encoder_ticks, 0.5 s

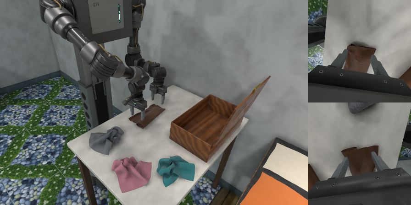R joints 66 0 -118 84 -60 -22 76, 391 -26 63, 1 0 -100, -99 -14 -1, 69. L joints -6 -3 -6 105 -20 -100 -57, 363 185 63, 0 0 -100, 99 14 0, 69. Torso joints 945. Base. Camera 1098 -664 822, -55 61 -57, 72 69 4
2798,2047,708,3002,1368,1801,2912,69,1979,2016,1984,3243,1818,912,1401,69,945,0,0,2048

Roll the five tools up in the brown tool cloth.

2810,2039,716,2941,1375,1845,2858,78,2014,2012,1995,3212,1821,908,1394,78,945,0,0,2048
